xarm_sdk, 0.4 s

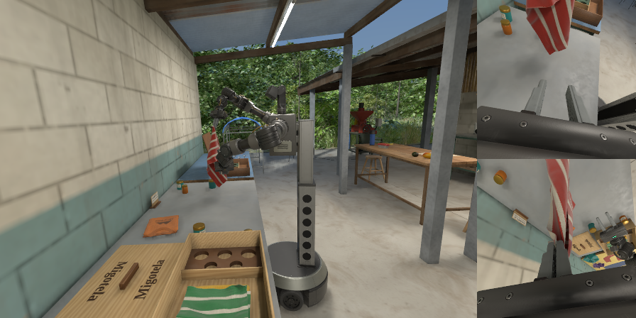R 531 86 529, 21 47 -86, -96 25 -10, 2. L 406 352 258, 27 -78 -57, -94 -33 0, 34. Base. Camera 25 1670 602, 21 -96 -19, -98 -20 -5
right.set_servo_cartesian([531.1, 86.0, 529.4, -173.6, 30.2, -101.5])
right.set_gripper_position(19)
left.set_servo_cartesian([406.3, 351.7, 257.8, -180.0, -55.4, -70.9])
left.set_gripper_position(259)
base.move(0.0, 0.0, 0.0)

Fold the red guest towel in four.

right.set_servo_cartesian([522.8, 110.0, 526.2, -187.1, 33.3, -119.6])
right.set_gripper_position(12)
left.set_servo_cartesian([406.8, 378.8, 251.3, -180.1, -54.9, -72.1])
base.move(-0.1, 0.0, 0.0)
